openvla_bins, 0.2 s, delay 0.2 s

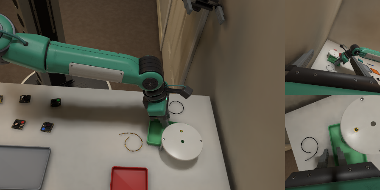R 75 79 785, 28 65 71, -16 76 -64, 25. L 207 -262 801, 3 82 -58, -94 -18 -30, 110. Camera 1467, 10 -63 -77

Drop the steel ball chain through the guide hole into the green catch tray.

128 128 128 128 128 128 0 128 128 128 128 128 128 255
